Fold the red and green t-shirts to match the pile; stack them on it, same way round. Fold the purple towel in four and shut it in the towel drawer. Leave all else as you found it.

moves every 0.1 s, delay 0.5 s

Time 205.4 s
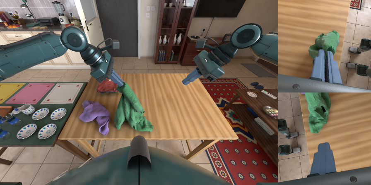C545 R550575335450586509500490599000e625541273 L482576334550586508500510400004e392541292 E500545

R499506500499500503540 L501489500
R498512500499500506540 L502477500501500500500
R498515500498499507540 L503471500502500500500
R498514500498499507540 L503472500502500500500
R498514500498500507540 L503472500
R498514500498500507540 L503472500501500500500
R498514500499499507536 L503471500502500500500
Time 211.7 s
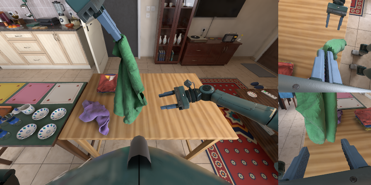C545 R528609336406534505499482598062e620569272 L486529334550585515500517402004e401520295 E500545

R478505501503499503500
R480505501503499503500
R488504500
hold
hold
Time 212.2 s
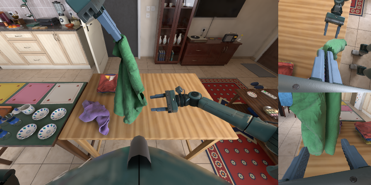C545 R517613337403523506499473596062e612581273 L486529334550585515500517402004e401520295 E500545

hold
hold
R495500500
R490500499
R487501498501501500500
R488501499
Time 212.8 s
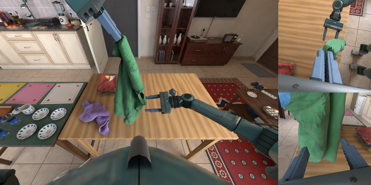C545 R510615337402520506499470595062e606586275 L486529334550585515500517402004e401520295 E500545

R488502498e496500505
R488501499
R488501499
R488501499
R489502499
R489501499
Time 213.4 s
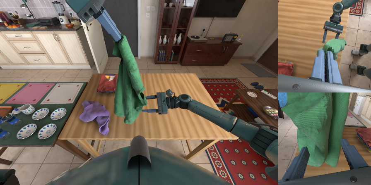C545 R505615337402520507500469595062e604587277 L486529334550585515500517402004e401520295 E500545

R493501499
hold
hold
hold
hold
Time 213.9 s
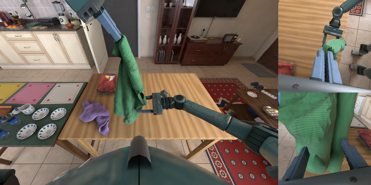C545 R498616336402520507500469595062e601588279 L486529334550585515500517402004e401520295 E500545

hold
hold
hold
R499500500500500500460
R498500499500500500460
